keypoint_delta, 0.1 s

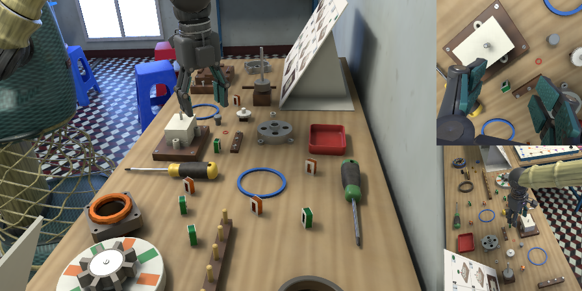R -58 316 725, 1 100 0, 90 -1 43, 70. Camera 423, -4 51 86, 100 8 0

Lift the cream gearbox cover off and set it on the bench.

R470501504490500528507500470
